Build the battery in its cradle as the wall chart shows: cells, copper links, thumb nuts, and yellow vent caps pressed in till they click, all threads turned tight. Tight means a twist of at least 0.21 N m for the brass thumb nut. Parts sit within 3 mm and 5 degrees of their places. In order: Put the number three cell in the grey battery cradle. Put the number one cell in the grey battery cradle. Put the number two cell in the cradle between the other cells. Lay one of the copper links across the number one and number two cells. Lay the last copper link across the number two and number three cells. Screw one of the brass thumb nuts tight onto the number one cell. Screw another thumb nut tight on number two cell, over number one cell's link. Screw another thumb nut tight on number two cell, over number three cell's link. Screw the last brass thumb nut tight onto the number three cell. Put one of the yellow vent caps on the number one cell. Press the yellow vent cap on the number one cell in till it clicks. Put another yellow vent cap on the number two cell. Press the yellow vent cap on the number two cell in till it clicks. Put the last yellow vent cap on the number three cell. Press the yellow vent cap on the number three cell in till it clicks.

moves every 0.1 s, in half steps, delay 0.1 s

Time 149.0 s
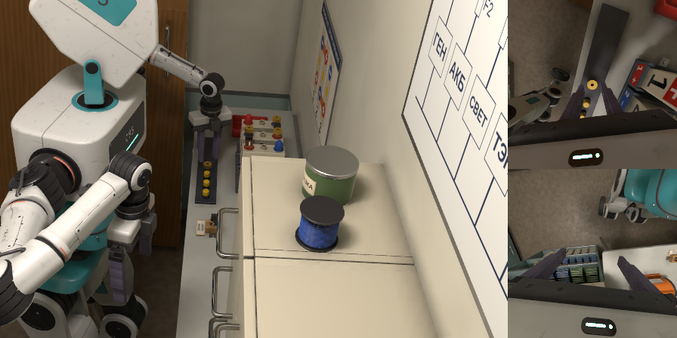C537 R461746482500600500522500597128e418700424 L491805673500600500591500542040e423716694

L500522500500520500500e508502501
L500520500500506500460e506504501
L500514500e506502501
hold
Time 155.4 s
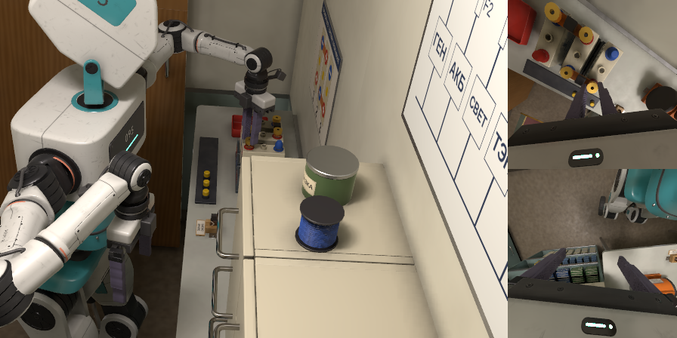C537 R461746482500600500522500597128e418700424 L522771654500600500557500418026e459710693

L502502500500524498500
hold
L502502502500492500500
L502502502500452500500
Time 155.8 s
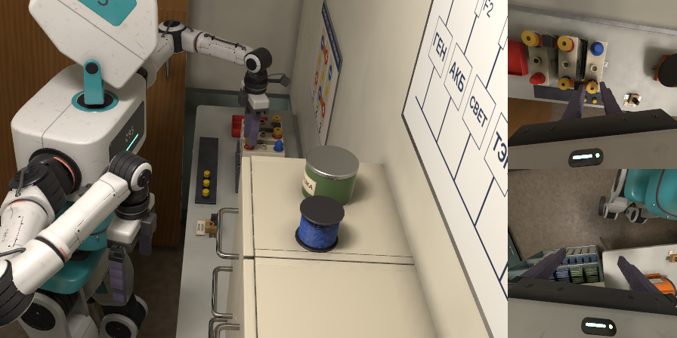C537 R461746482500600500522500597128e418700424 L523771654500600500530500405036e459710693

L500502500500410500500
L498502498500390500500
L498502498498386500500
L498500500498388500500
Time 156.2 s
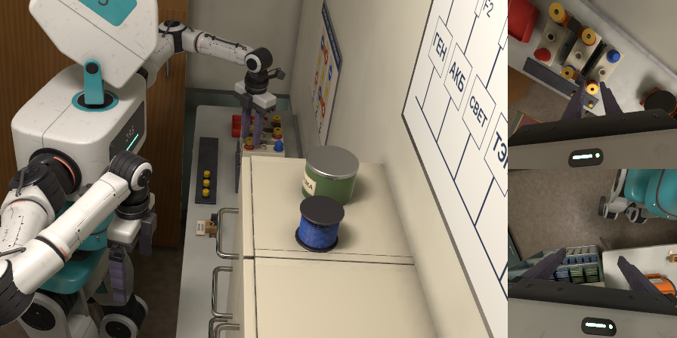C537 R461746482500600500522500597128e418700424 L523771654500600501577500436037e459710693

L498500500500388502500
L500500500500388500500
L500500500500388500500
L500500500500388500500
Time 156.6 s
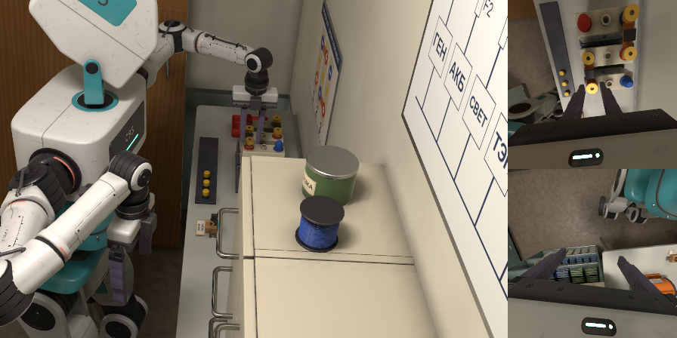C537 R461746482500600500522500597128e418700424 L523771654500600500599500517037e459710693

L500500498500388500500
L500500500500390500500
L497500504500388500500
L500500502500388500500
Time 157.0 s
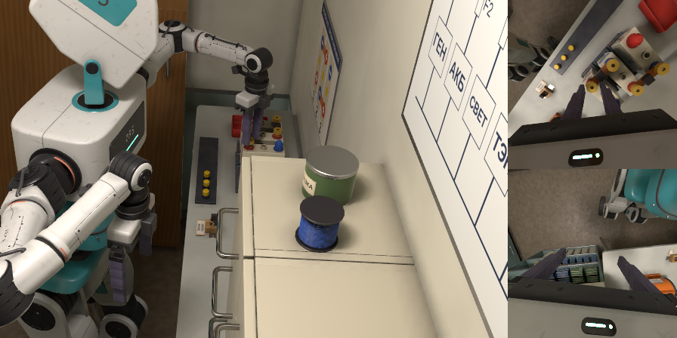C537 R461746482500600500522500597128e418700424 L523771654500600500552500585037e459710693

L500500500500388500500
L500500498500388500500
L498500500500388500500
L500500500500388500500
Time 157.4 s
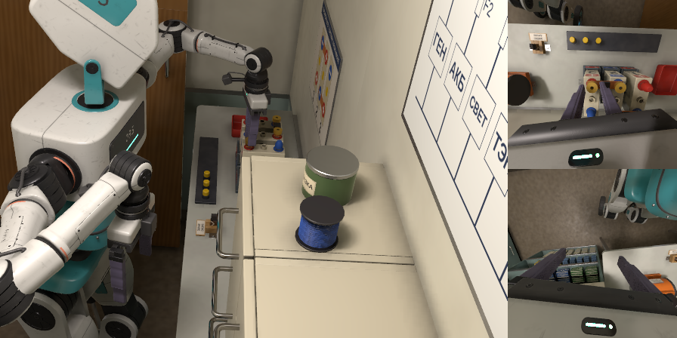C537 R461746482500600500522500597128e418700424 L523771654500600500470500595037e459710693

L500500500498388500500
L500500500498388500500
L500500500500388500500
L500500500500388500500
